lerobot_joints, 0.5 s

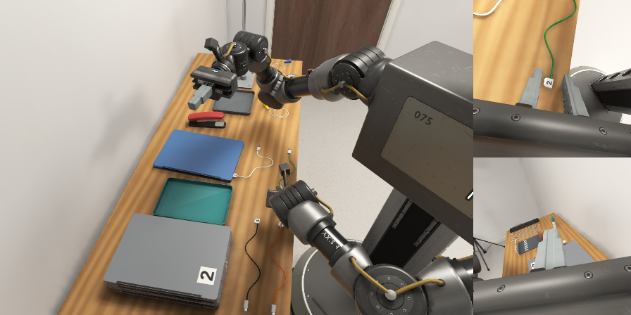R joints -8 49 61 135 -65 7 -90, 430 -440 353, 89 45 -7, 45 -89 -4, 0. L joints 69 -19 -93 80 -59 4 -129, 256 -258 41, -46 -45 -77, -71 71 0, 29. Torso joints 674. Camera 696 115 794, -40 -57 -72, -82 58 0
{"right_j1.pos": -8.4, "right_j2.pos": 49.5, "right_j3.pos": 60.9, "right_j4.pos": 135.4, "right_j5.pos": -64.7, "right_j6.pos": 6.7, "right_j7.pos": -90.3, "right_grip.pos": 0, "left_j1.pos": 68.7, "left_j2.pos": -19.3, "left_j3.pos": -93.3, "left_j4.pos": 80.4, "left_j5.pos": -58.6, "left_j6.pos": 4.4, "left_j7.pos": -129.3, "left_grip.pos": 26, "t1.pos": 673.6}

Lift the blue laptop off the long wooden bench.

{"right_j1.pos": -8.4, "right_j2.pos": 49.5, "right_j3.pos": 60.8, "right_j4.pos": 135.3, "right_j5.pos": -64.7, "right_j6.pos": 6.7, "right_j7.pos": -90.5, "right_grip.pos": 0, "left_j1.pos": 65.6, "left_j2.pos": -19.5, "left_j3.pos": -95.0, "left_j4.pos": 77.3, "left_j5.pos": -57.5, "left_j6.pos": 3.4, "left_j7.pos": -132.9, "left_grip.pos": 26, "t1.pos": 673.3}
